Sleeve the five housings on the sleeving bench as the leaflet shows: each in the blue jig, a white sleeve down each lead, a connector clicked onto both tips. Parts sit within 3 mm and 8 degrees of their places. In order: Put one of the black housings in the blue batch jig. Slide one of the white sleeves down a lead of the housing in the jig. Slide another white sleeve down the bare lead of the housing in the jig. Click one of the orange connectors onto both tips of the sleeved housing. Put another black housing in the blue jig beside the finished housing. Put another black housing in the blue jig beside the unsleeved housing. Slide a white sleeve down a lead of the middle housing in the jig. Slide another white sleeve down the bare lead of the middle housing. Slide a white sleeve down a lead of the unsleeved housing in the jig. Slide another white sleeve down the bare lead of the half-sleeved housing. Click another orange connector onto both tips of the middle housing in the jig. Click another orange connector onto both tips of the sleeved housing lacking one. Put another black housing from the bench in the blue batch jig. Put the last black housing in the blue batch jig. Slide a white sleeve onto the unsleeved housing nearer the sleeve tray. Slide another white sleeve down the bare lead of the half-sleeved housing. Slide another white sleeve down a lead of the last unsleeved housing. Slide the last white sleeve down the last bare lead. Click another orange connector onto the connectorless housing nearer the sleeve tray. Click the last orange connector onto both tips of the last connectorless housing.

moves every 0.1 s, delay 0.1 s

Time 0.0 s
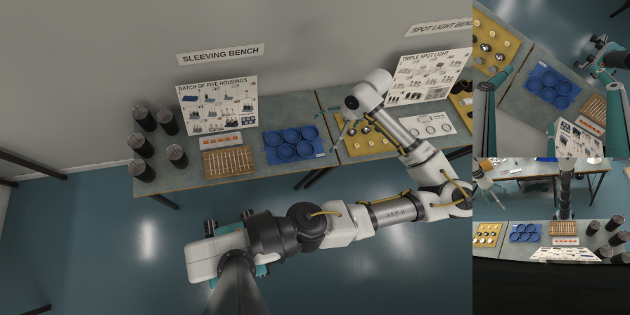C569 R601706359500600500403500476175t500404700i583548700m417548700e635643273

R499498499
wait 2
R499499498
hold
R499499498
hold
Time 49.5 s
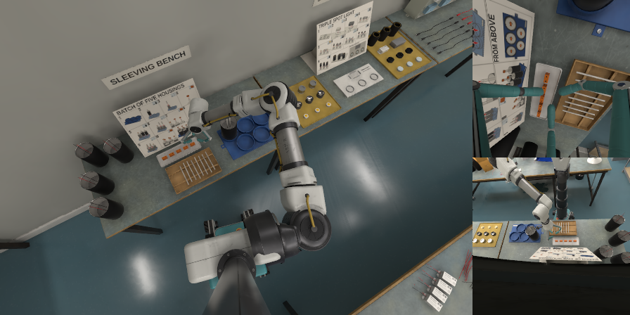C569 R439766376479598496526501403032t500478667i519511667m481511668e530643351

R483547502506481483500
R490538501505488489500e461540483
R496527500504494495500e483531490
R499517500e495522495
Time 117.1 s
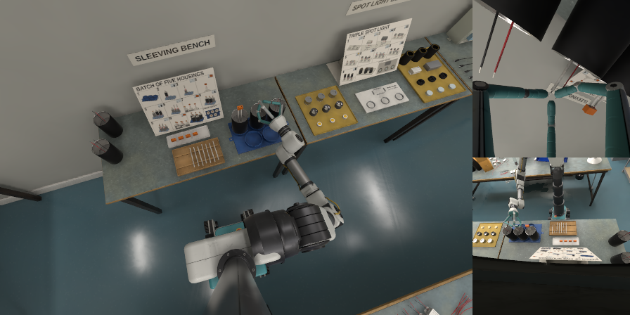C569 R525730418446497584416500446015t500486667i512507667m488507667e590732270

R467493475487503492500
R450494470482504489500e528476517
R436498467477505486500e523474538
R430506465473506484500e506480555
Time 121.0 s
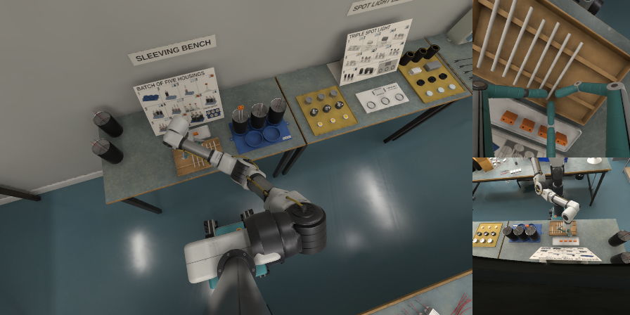C569 R432787370500600500404500473017t500485667i512508667m487507667e506717315

R499505499
R499503499
hold
hold
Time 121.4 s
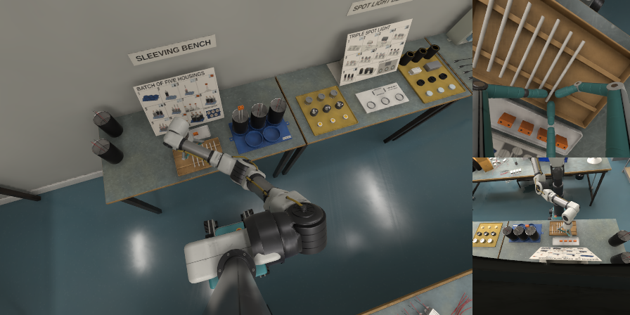C569 R432789370500600500404500472016t500485667i512508667m487507667e505717315

Rt500503500i498498500m502500501
Rt500505500i496497500m504499501
Rt500505500
Rt500505500i496498501m504498501
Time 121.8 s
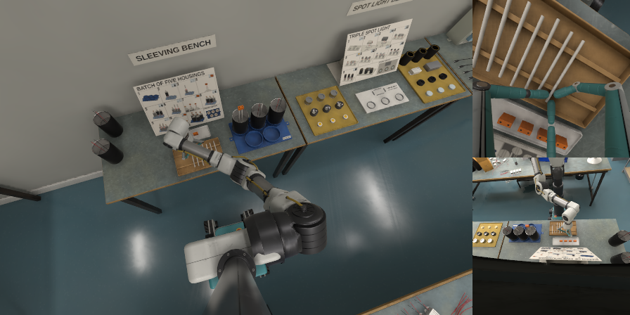C569 R432789370500600500404500472010t500489667i510505667m490506667e505717315

Rt500505500i496498501m504498501
Rt500499500i496498500m504497500
Rt500499500i496497500m504496500
R500500499t500499499i500499499m504496499
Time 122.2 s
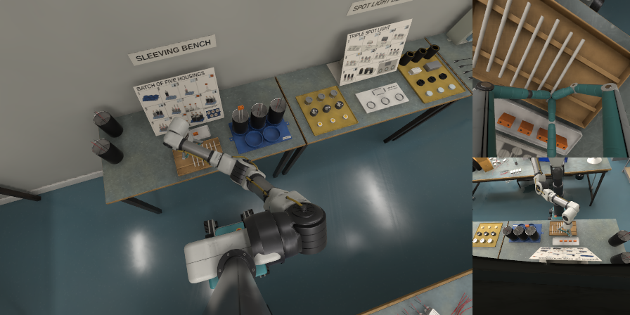C569 R432789370500600500404500472003t500491668i506504668m494505668e505717315

Rt500504498i498498499m502498498
Rt500507497i496497497m504497496
hold
hold
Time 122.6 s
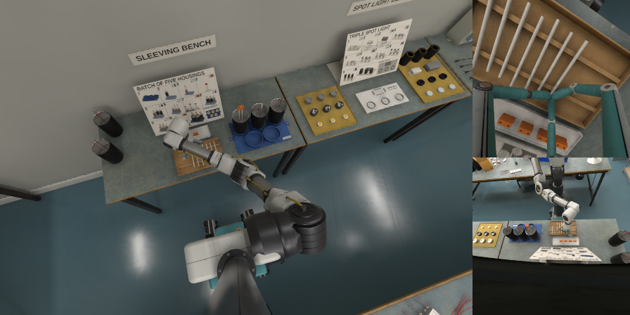C569 R432789370500600500404500472001t500493667i506504667m495504668e505717315

Rm503497497
hold
hold
R500497499
R500492499
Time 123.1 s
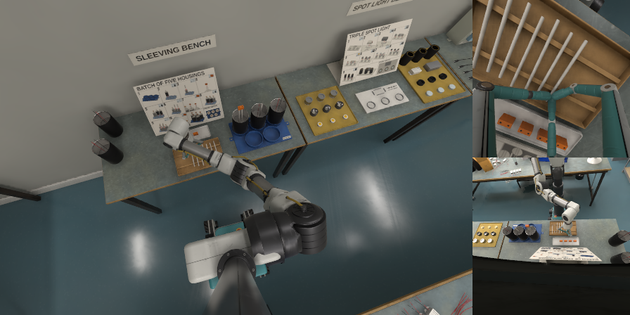C569 R432789370500600500404500472001t500493667i506504667m495504668e505717315

R505484501502500501500
R511474504505501502500
R523465508511502503500
R535457513516502504500
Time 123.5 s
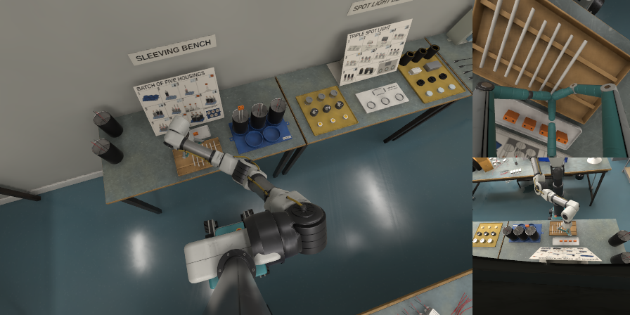C569 R434785371499600502404500473001t500493667i505504667m495504668e509718315

R546451517522503505500
R555448521525504506500
R559447523528504506500
R561447524529504506500e567513492
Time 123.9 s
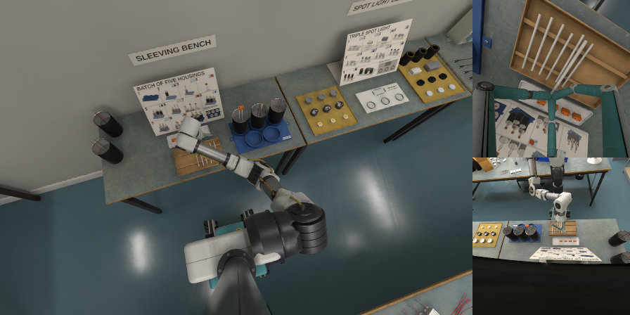C569 R447770378494597524403500476001t500493667i505504667m495504668e526725314

R560448524529504506500
R560448524529504506500
R559449525529504505500
R559449526529504505500
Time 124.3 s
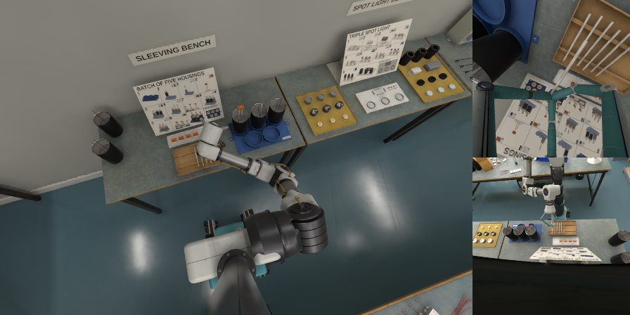C569 R467752388489583555402500480001t500493667i505504667m495504668e549729311

R559449526530504504500
R559449526530504504500
R559449526530504504500
R558450527530504504500
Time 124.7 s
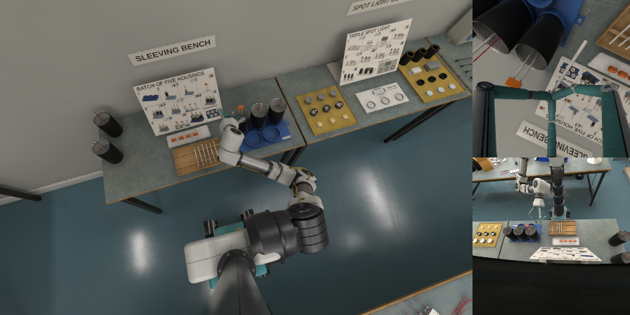C569 R487733399488559580401500485001t500493667i505504667m495504668e570727306

R558451527530504504500
R557451527530504503500
R556454526529504503500
R551459525527504502500
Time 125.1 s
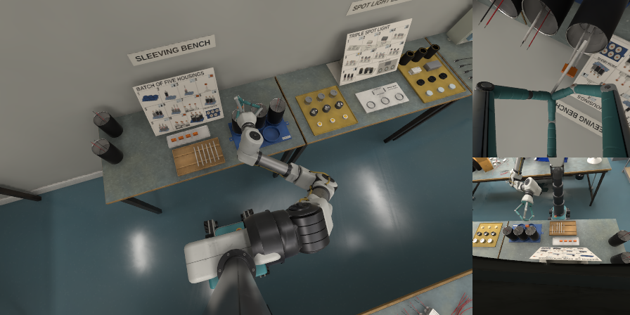C569 R507714410490528595401500490001t500493667i505504667m495504668e588723299

R542470521523503502500e527489484
R531480516518502501500
R519491509
R509498504506501500500
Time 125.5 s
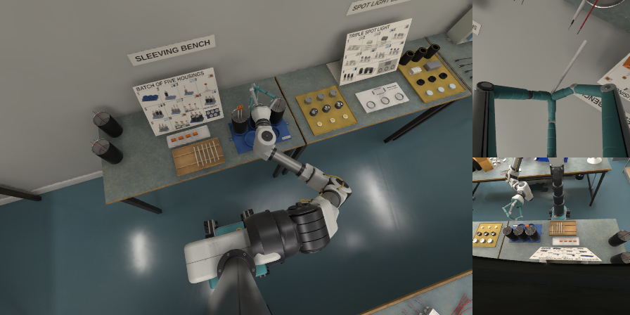C569 R522701418493501600400500493001t500493666i505504667m495504668e597719294

hold
hold
hold
R499499498
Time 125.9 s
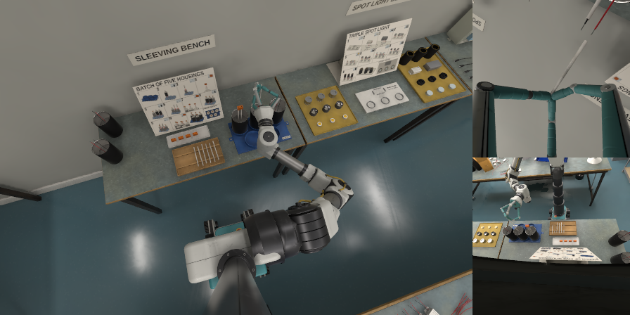C569 R525701419494496600400500494001t500493666i505504667m495504668e598719292

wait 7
R499499499
hold
R498501500
R498502500
R498504500
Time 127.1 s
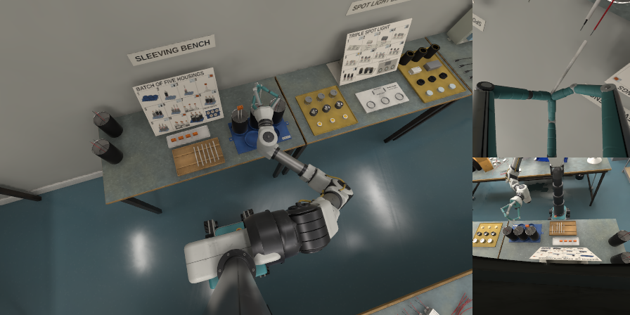C569 R525701419494496600400500494001t500493666i505504667m495504668e598719292

R499505499
R499507499
R499508498
R499508498
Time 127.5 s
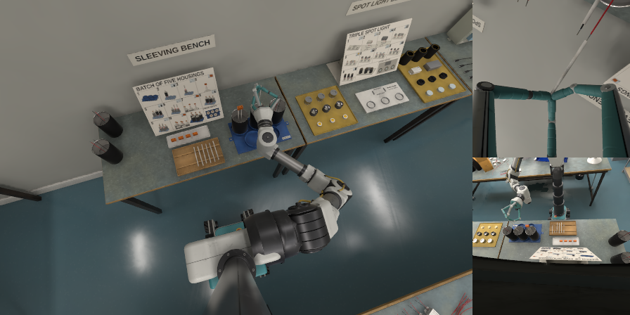C569 R525703419494496600400500494001t500493666i505504667m495504668e597720292

R499507499
R499504499
hold
hold
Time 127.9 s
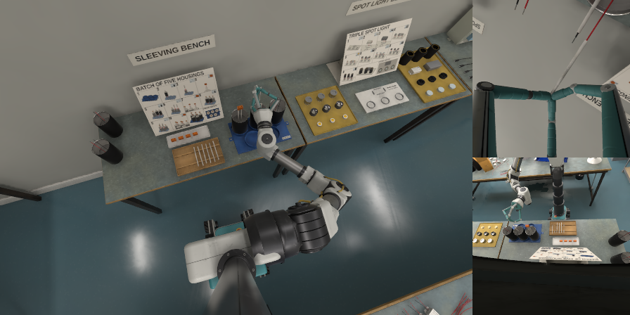C569 R525706419494496600400500494001t500493666i505504667m495504668e597721291

hold
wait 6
R499507498
R499517498
R499531497
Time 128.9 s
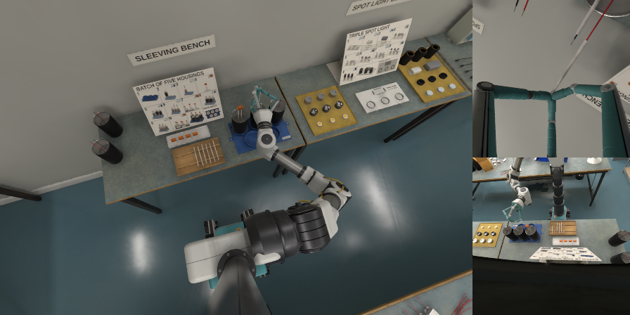C569 R524708419494496600400500494001t500493666i505504667m495504668e597721291

R500541497
R500547497e497507489
R499547498
R499538498
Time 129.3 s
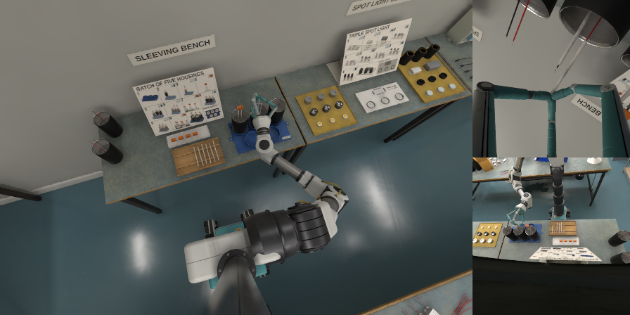C569 R525721419495496600400500495001t500493666i505504667m495504668e595724287

R499526499t500503499
R499513499t500501499i499498498m501498498
Rt500497500i503500499m497500499
Rt500494501i506502500m494502500
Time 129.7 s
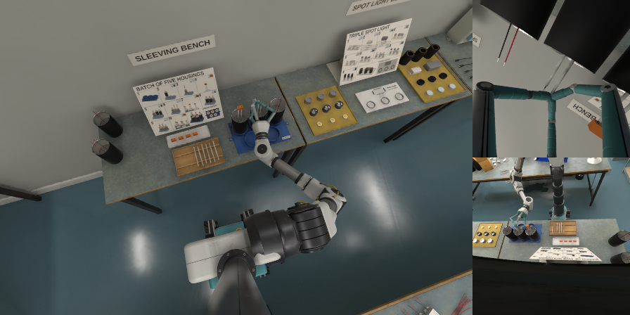C569 R525730419494496600400500494001t500493666i505504667m495504668e593726286

Rt500494501i506502501m494502500
Rt500496501i504502501
Rt500499500i501501500
hold
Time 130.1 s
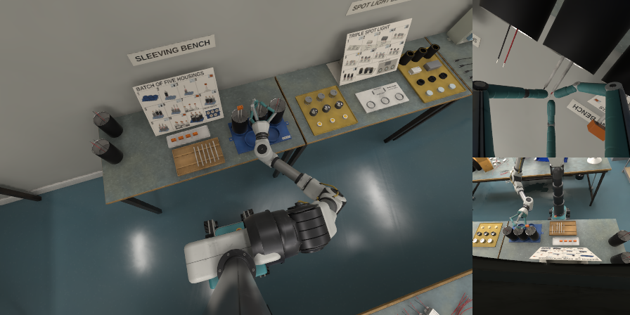C569 R524731419494496600400500494014t500486667i512506668m489506667e593726285

hold
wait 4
R499498496
R499497492499500500500t500499500i501501500m499501500
R496498483495499500500
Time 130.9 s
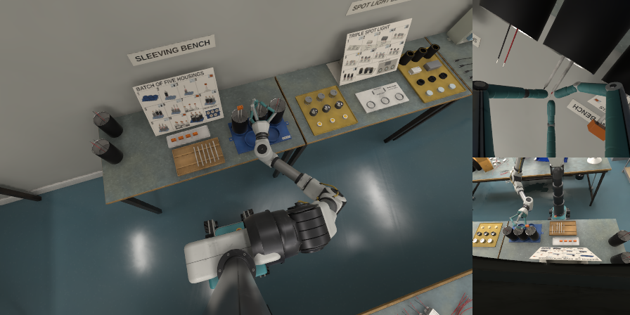C569 R524731419494496600400500494014t500486667i511507667m489506667e593726285

R491500474489498499500m499501500
R483504462480497498500i501500500
R475508453471496497500e511492498
R467514447464495496500e505491511
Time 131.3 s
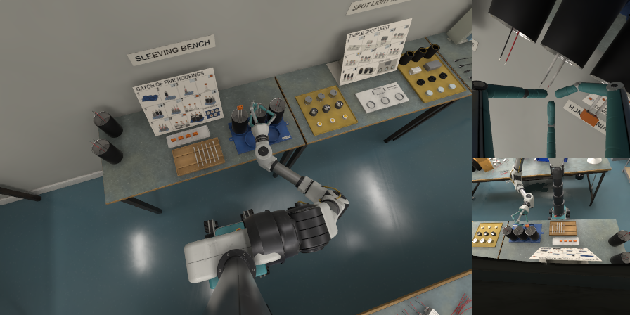C569 R522732412493507599400500493016t500485667i512508667m487507667e596725282

R461518446459495495500
R453523451459494494500
R445526458460494494500
R436528468463494494500
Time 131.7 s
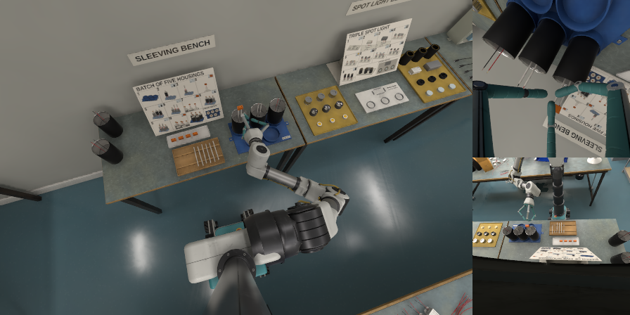C569 R510740394489548587401500487017t500485667i513507667m487508667e594724288

R429530476465495494500
R425531482468495493500
R423532485469496493500
R423532487471496493500
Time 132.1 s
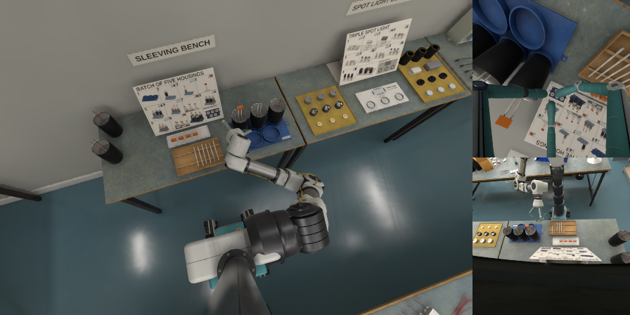C569 R488753384488579560402500481017t500485667i513507667m487508667e571729302

R423533488472496494500
R423534487473496494500
R424535487474496494500
R429535488477497495500
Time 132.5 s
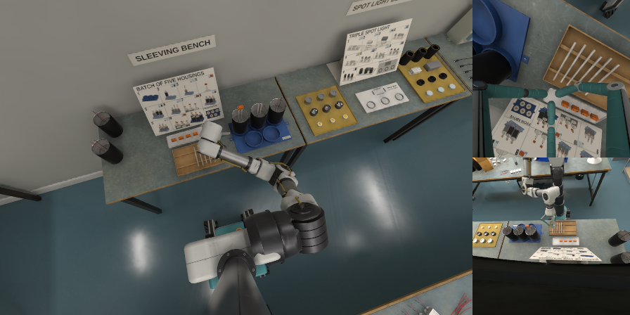C569 R463766378493595530403501477017t500485667i513507667m487508667e542728313

R436536489480497495500
R451534491485498497500
R466531493489498498500
R482524496
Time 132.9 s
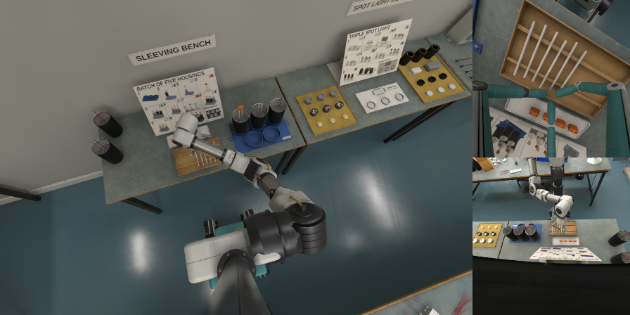C569 R442778372499600505404501473017t500485667i513507667m487508667e517720318

R492517498
R498509499
hold
hold
